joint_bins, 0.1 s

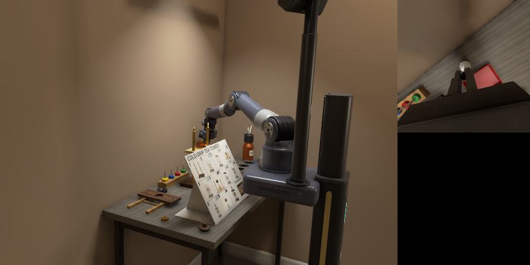R joints 39 81 23 4 65 -19, 628 -438 130, 19 -7 -98, -36 -93 0, 12. Torso joints 575. Base. Camera -305 1444 614, 46 -87 -18, -88 -47 3

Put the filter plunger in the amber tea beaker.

127 119 130 128 135 130 0 128 128 128 128
